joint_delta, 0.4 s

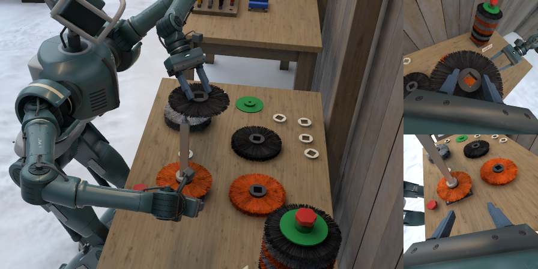R joints 100 62 -105 79 -36 75 -83, 501 -274 895, -1 75 -67, 100 1 -1, 74. L joints 132 26 -96 111 -90 60 60, 445 -34 1093, 61 -42 -68, -56 -83 1, 52. Torso joints 262. Base. Camera 849 -1239 1932, -24 75 -62, 94 33 3

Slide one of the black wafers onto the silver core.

L476464521499510450451490 B500500500
